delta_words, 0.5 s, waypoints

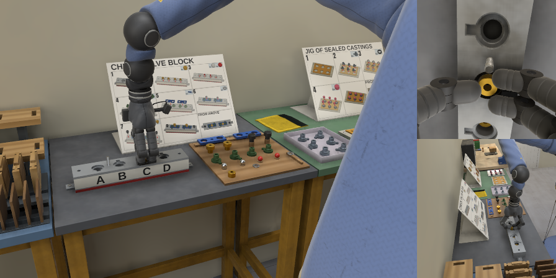R -185 470 956, -4 100 4, 39 5 -92, 8, tips 0 -17 159, 15 15 160, -15 13 160. Camera 520, 0 39 92, 100 0 0

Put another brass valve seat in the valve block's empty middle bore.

R right 0 open 8t500496500i500504500m500505500
